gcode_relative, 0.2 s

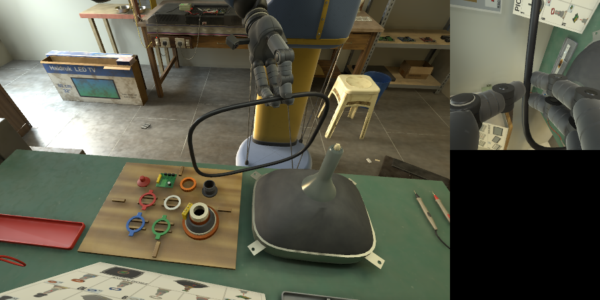R 782 -147 377, 85 31 -42, -39 -15 -91, 3, tips 0 -11 175, 15 16 178, -15 15 178. Base. Camera 1207 -216 625, -71 -9 -70, -11 99 -1

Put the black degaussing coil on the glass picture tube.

G91 G1 X-6.4 Y46.6 Z0.3 A0.0 B0.4 C2.2 S0.0
